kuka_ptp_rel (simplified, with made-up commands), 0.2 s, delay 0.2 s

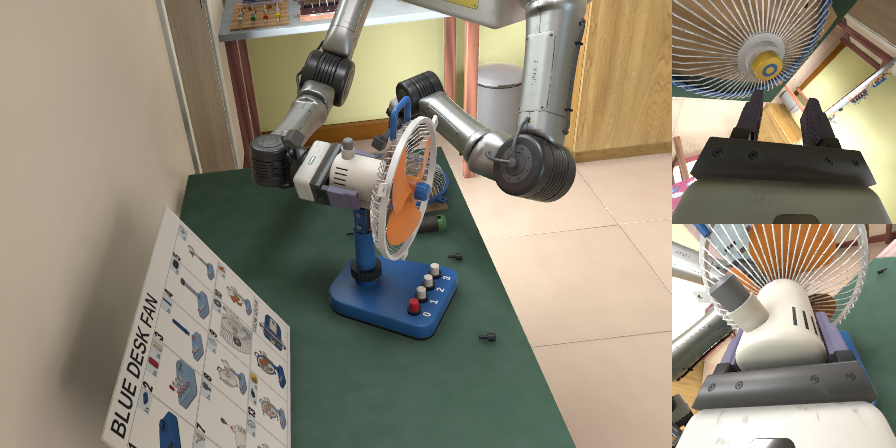R joints 38 -12 -42 56 103 -80 113, 446 216 238, -51 86 -6, 82 46 -34, 69. L joints 31 28 -93 129 -142 62 98, 156 -44 128, -19 -58 -79, 8 -82 57, 48. Torso joints 465. Base. Camera 983 1041 812, -42 -72 -55, -83 55 -9

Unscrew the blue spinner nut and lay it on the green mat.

R: PTP_REL {A1 0.07, A2 -0.01, A3 0.03, A4 -0.12, A5 0.02, A6 -0.04, A7 -0.07}
R: GRIP(59.3)
L: PTP_REL {A1 2.14, A2 5.66, A3 -5.74, A4 -1.19, A5 6.44, A6 -20.64, A7 -13.74}
